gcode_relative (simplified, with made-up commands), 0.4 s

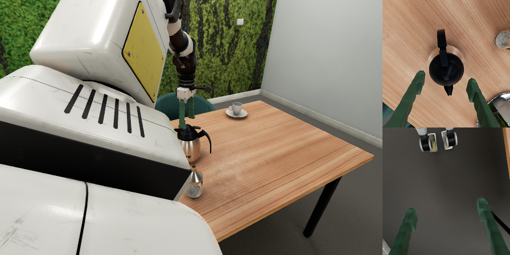R 433 16 1124, 0 0 -100, 0 100 0, 124. L 380 847 938, -1 0 -100, -64 -77 0, 88. Camera 173 87 1361, 25 83 -51, 96 -29 0

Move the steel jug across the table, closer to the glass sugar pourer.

T2 G91 G1 X0.3 Y0.0 Z-23.3 A0.0 B0.0 C-0.2 S88.0
